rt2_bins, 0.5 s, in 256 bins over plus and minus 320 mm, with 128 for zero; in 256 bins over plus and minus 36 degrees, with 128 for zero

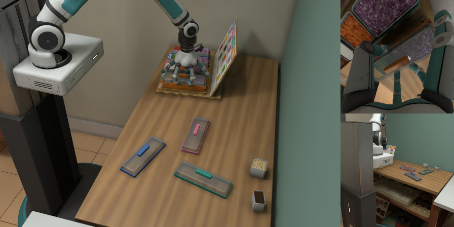R 492 329 70, -1 0 -100, 15 -99 0, 63, tips 0 -40 146, 103 -33 137, 23 32 146, -23 32 146, -104 -34 137. Base. Camera 810 -951 954, -22 74 -64, 95 30 2

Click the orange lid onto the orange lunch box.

0 129 129 130 129 127 128 177 128 128 128 128 128 128 126 129 128 130 130 128 128 128 128 128 128 128
